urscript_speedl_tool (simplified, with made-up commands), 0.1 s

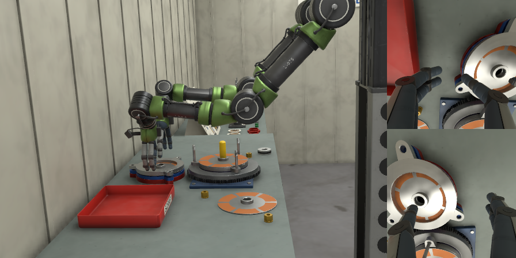R -143 435 1724, -1 100 -3, 14 4 99, 126, tips 0 -75 146, 12 74 147, -12 74 147. L -172 434 1522, 0 100 3, 14 -3 99, 36, tips 0 27 145, 12 -26 146, -12 -26 146. Base. Camera 519, -1 20 98, 100 6 0

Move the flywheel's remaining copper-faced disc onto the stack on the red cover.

right: speedl(in_tool([0.001, -0.004, -0.109, 0.00, -0.01, 0.09]), a=5)
right: rq_move(31)
right: set_thumb([0.000, 0.039, 0.000])
right: set_index([0.000, -0.038, 0.000])
right: set_middle([0.000, -0.037, -0.001])
left: speedl(in_tool([-0.081, -0.022, -0.070, 0.00, 0.00, 0.00]), a=5)
left: rq_move(182)
left: set_thumb([0.000, 0.000, 0.000])
left: set_index([0.000, 0.000, 0.000])
left: set_middle([0.000, 0.000, 0.000])
set_base([0.000, 0.000, 0.00])
